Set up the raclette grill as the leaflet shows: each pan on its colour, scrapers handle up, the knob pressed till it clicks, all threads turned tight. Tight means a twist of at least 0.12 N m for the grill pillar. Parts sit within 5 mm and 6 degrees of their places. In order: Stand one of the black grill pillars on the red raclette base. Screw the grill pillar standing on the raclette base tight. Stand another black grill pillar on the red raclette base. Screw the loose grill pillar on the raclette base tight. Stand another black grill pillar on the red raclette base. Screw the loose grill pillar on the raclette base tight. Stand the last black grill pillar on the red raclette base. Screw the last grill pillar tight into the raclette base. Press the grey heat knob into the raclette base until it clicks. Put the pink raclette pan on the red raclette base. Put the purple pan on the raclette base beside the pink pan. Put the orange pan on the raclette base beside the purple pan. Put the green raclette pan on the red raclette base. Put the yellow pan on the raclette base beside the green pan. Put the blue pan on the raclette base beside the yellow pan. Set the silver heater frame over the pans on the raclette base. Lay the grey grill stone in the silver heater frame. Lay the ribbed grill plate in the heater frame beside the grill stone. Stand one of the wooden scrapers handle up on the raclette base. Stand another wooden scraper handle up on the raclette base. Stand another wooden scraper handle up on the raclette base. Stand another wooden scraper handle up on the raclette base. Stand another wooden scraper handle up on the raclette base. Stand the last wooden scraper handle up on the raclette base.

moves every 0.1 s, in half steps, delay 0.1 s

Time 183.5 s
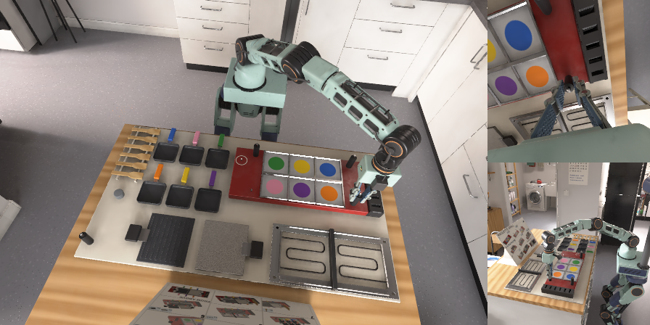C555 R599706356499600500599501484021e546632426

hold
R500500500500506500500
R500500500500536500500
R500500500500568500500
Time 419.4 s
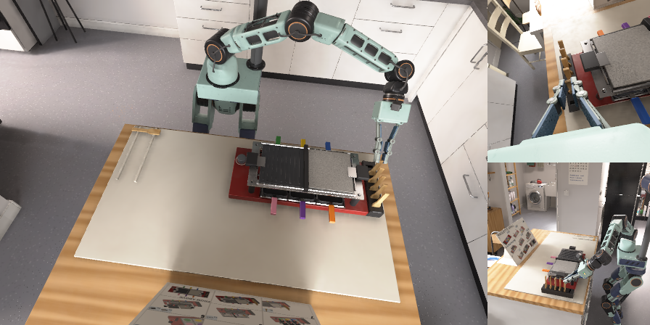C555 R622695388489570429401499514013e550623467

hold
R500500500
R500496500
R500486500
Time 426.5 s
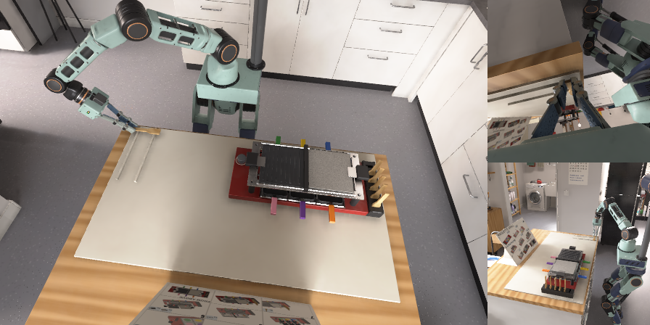C555 R394719441569571491513500599013e419625465

R543460492501492509500
R570450488502486513500
R590444485502482518500
R604442481502478520500
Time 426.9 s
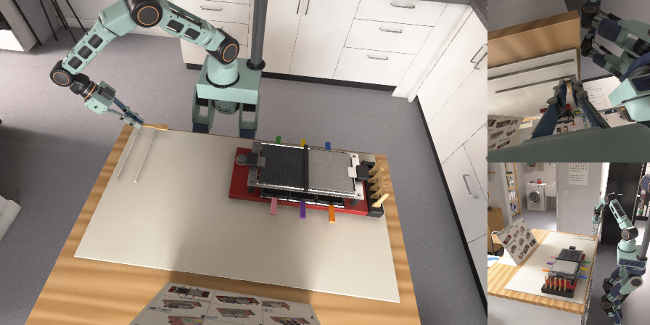C555 R406710439564577496505500600013e430613464

R610444481501478522500
R612446482501478522500
R613446480499476521500
R615448479497476520500
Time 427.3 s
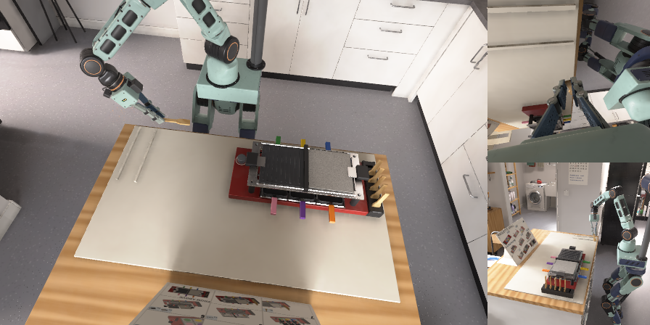C555 R430698435550587506489500599013e455594471

R615450479497478520500
R617454479497478520500
R615456479495476521500
R615458479493476521500
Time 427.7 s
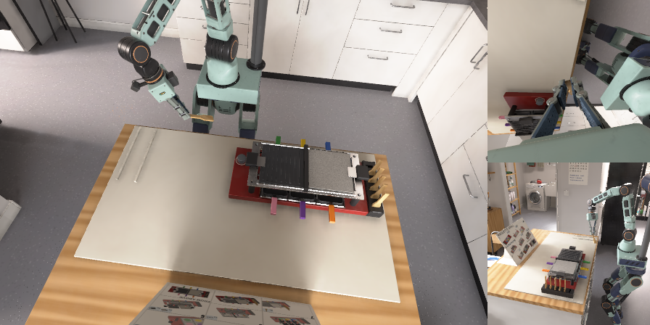C555 R456688430532594511472499596013e475584487

R617458479492478518500
R617460479492478518500
R615464479490476518500
R618468477490476518500
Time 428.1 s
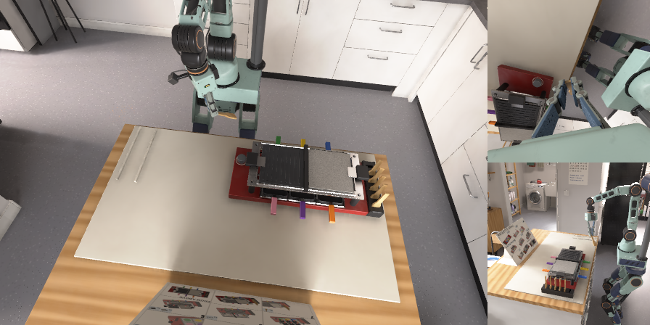C555 R481679425514599509455499589013e483582501

R622470477487476519500
R622470477487476519500
R622472479486476516500
R620476476486476516500
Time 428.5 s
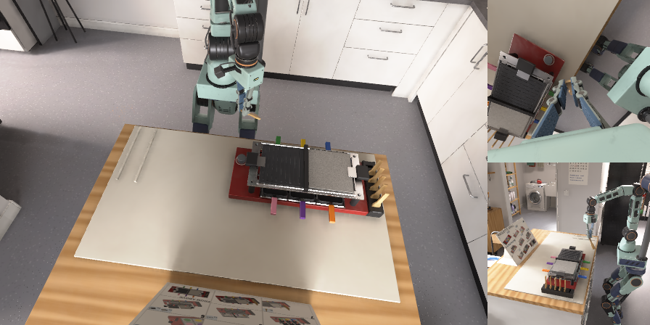C555 R508672420498600501440498580013e486582503

R620478476484476516500
R623480475482476515500
R622484477482476515500
R623486475480474514500
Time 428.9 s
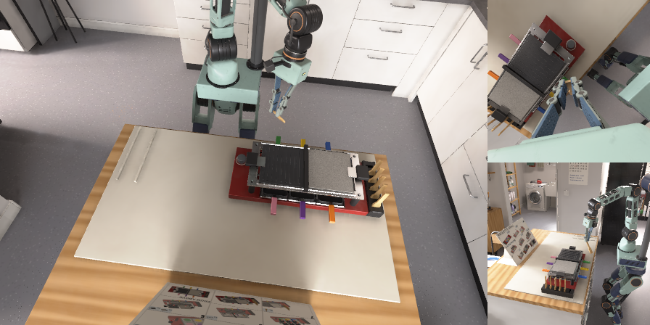C555 R535667415485598487426498568013e491583494

R625490476481474512500
R622492477479476512500e564524450
R623492475479474512500
R625494476478474509500
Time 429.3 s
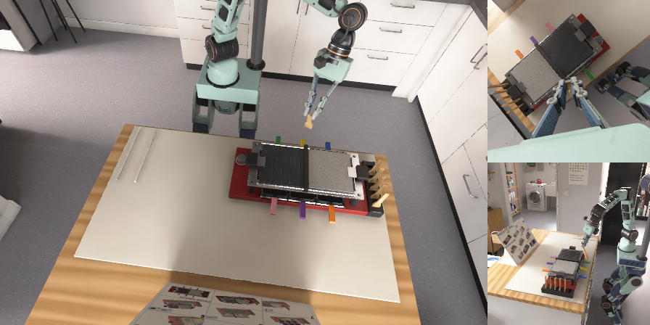C555 R562664410479593470415498553013e503587481

R626496474478474509500
R626502474476474509500
R624506473476474509500
R624506473475474506500
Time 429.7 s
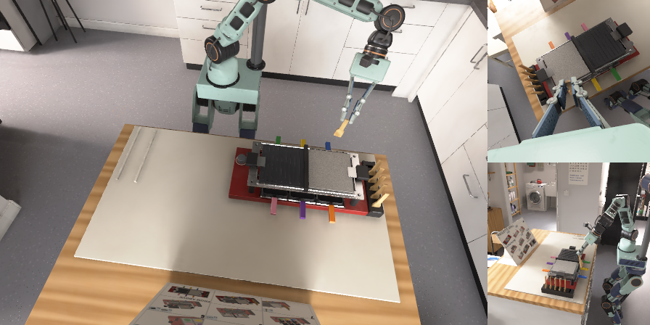C555 R590664404479585451407498536013e521597472

R621508474475474506500
R610516477477476505500
R595526478480480502500
R567540483485484501500
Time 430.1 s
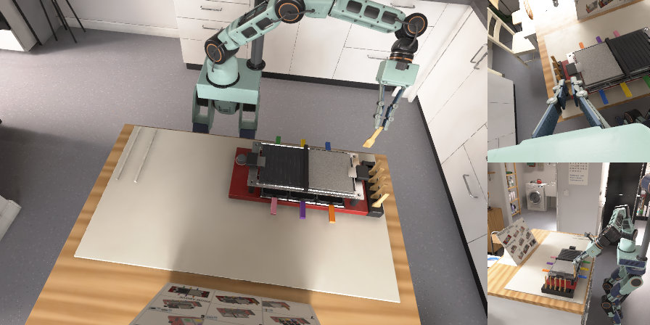C555 R613666400484576436402498522013e540610471

R540552488489490501500
R515558493
R502556494
R499544497e498506489
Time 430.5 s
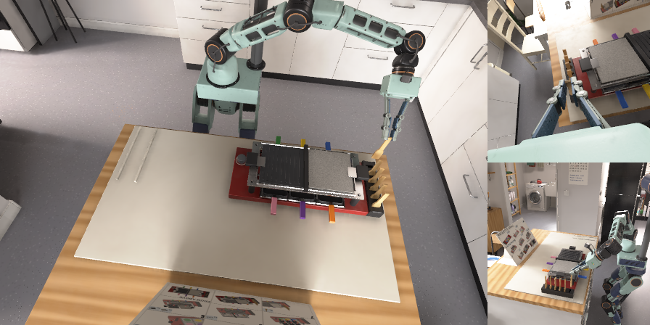C555 R624678398489570429401499514013e548618471

R498528499
hold
R498502499
hold
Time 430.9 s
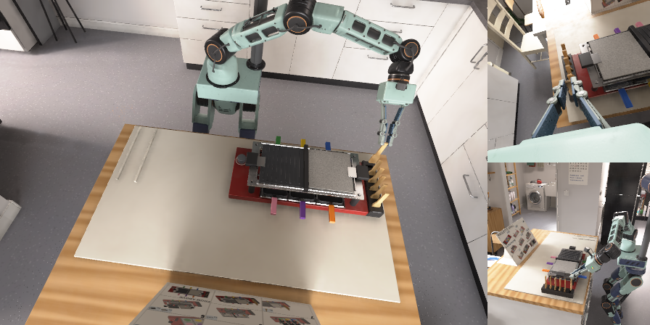C555 R624683398489570429401499514013e548619470

hold
hold
R499506497
R498512493498498499500
R497520490
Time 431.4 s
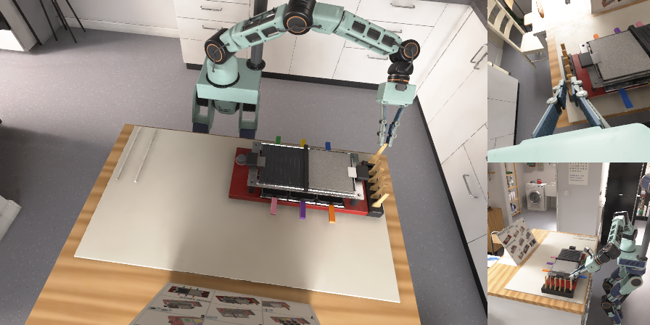C555 R624684397489570429401499514013e548619470

R496526492
R498534495501500498500
R499536497
R500530500
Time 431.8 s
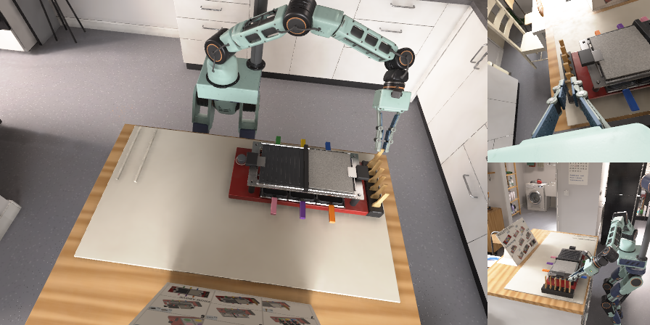C555 R623690395490570429401500513013e548619469

R499524502
R501514503
R500506500
R500502500
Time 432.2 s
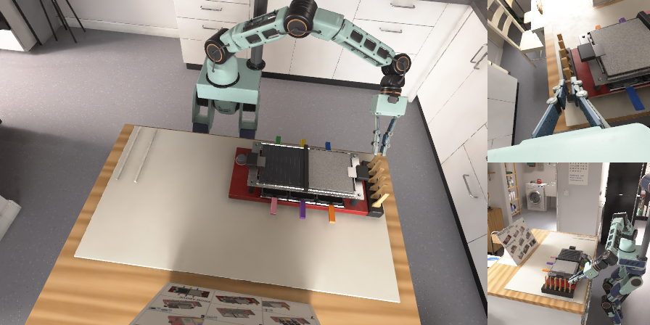C555 R623695396490570429401500513013e549620468

hold
hold
R500502500500500500511
hold
hold
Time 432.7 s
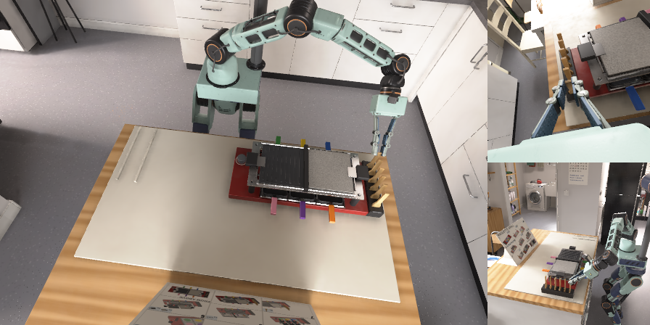C555 R623695396491570429401500513021e549621468

hold
R495494502
R489482509
R476464519
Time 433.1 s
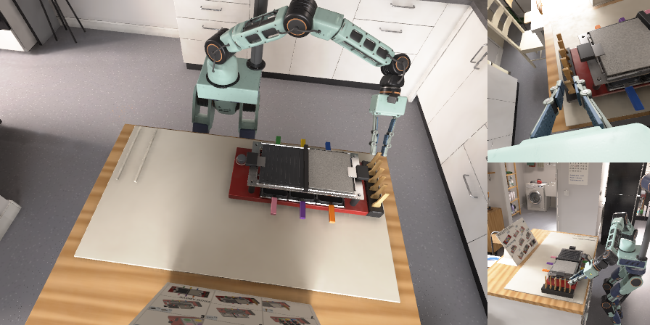C555 R622694396491570429401500513024e548620468

R462444531
R450424540
R441410547
R442418545501502503536
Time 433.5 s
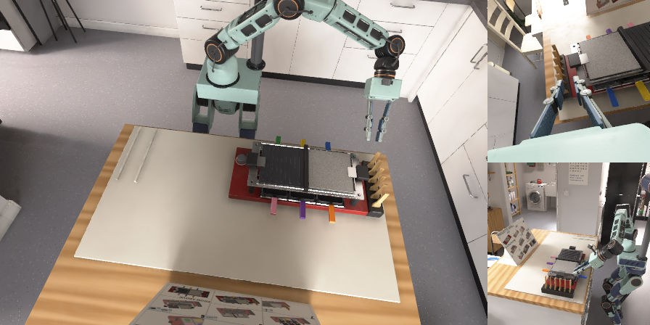C555 R613680403491570429401501513024e540608473

R451436538
R466458526
R482478515
R494494506
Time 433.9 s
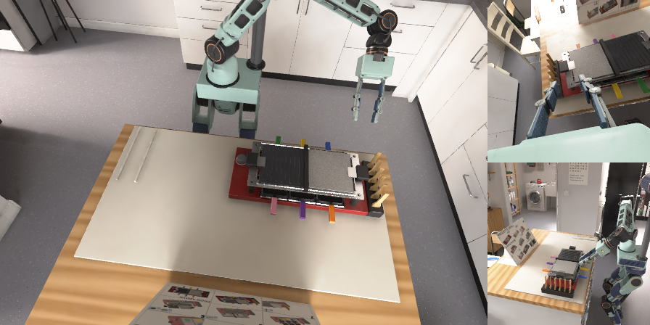C555 R604668411491570429401500513056e528597479

R499500502500500500500
hold
hold
hold
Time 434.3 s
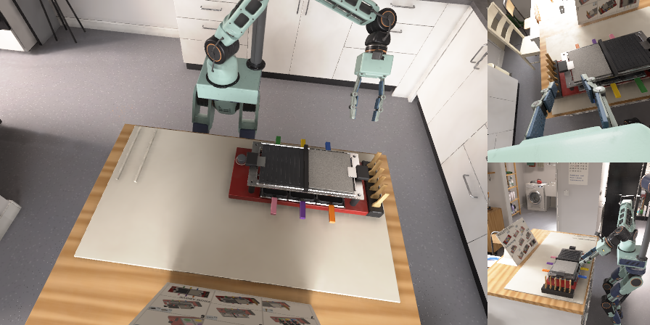C555 R603667411491570429401500513060e527596480

hold
hold
hold
hold
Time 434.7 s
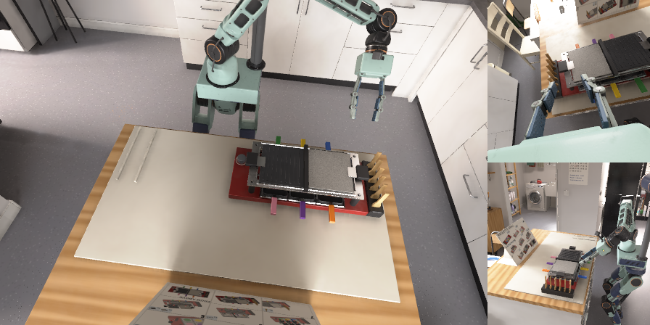C555 R603667411490570429401500513060e527596480

hold
hold
hold
hold
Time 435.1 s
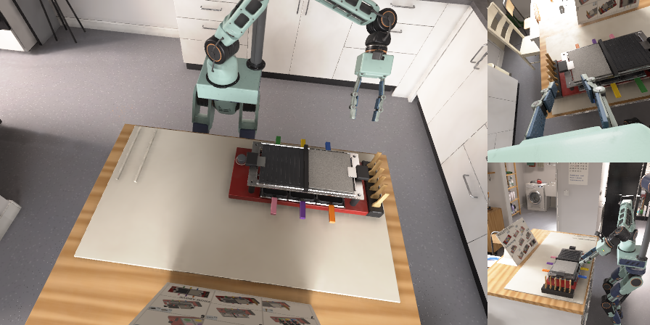C555 R603668411490570429401500513060e527596480

done
